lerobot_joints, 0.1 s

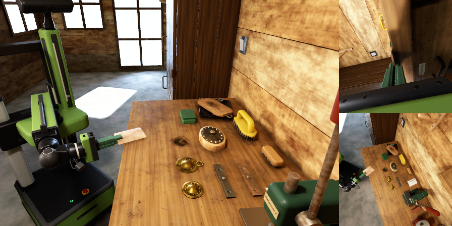R joints 19 21 90 -89 0, 646 70 3, 33 95 0, 0 0 -100, 3. Torso joints 383. Camera 1275 -345 495, -58 68 -46, 76 65 0
{"j1.pos": 18.6, "j2.pos": 21.0, "j3.pos": 89.9, "j4.pos": -89.5, "j5.pos": -0.2, "grip.pos": 3, "t1.pos": 383.3}

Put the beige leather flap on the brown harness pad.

{"j1.pos": 18.6, "j2.pos": 20.9, "j3.pos": 90.0, "j4.pos": -89.5, "j5.pos": -0.2, "grip.pos": 0, "t1.pos": 395.9}
